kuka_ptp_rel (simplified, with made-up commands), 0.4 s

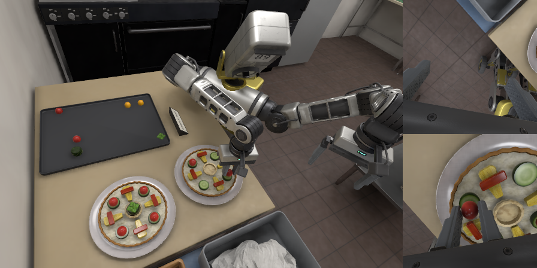R joints 127 -19 -102 66 -48 84 37, 341 171 60, 0 0 -100, 67 -74 0, 24. L joints 11 132 14 89 134 -112 9, 292 413 235, 0 0 -100, 0 -100 0, 110. Torso joints 247. Base. Camera 772 232 675, -61 -27 -74, -54 83 14

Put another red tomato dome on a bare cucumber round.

R: PTP_REL {A1 -0.99, A2 0.09, A3 -0.84, A4 1.78, A5 -0.79, A6 -1.91, A7 0.86}
R: GRIP(23.7)
L: PTP_REL {A1 0.06, A2 -0.02, A3 -0.02, A4 0.03, A5 -0.01, A6 -0.01, A7 0.01}
